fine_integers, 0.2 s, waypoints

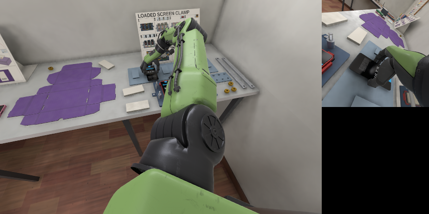R 375 -648 22, 2 1 -100, 82 57 2, 63, tips 15 8 124, 23 87 126, 6 87 125, -10 40 60. Base. Head -68 53. Camera 78 -70 499, 23 -56 -79, -93 -37 0
37520,-64819,2162,14497,27724,329,6348,1505,832,12424,2343,8664,12553,621,8696,12498,-988,4029,5988,0,0,0,-11908,9181

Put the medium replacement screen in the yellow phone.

37521,-64847,2333,14497,27726,346,4846,1515,1907,12416,2289,8062,12555,618,8204,12434,-988,4129,5688,-1,0,2,-11882,9181
